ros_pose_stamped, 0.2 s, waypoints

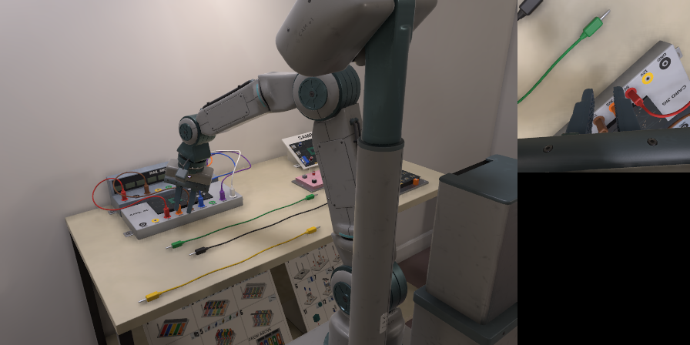R 535 173 79, 25 17 -95, 54 79 28, 22. Base. Camera -393 517 570, 78 -49 -39, -55 -84 -5
pose: {position: {x: 0.5347, y: 0.1725, z: 0.0790}, orientation: {x: 0.299, y: 0.942, z: 0.121, w: 0.094}}
gripper: {position: 0.0219}
base: {forward: 0.0000, left: 0.0000, turn_left: 0.000}

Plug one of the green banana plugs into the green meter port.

pose: {position: {x: 0.5261, y: 0.1745, z: 0.0781}, orientation: {x: 0.349, y: 0.924, z: 0.149, w: 0.037}}
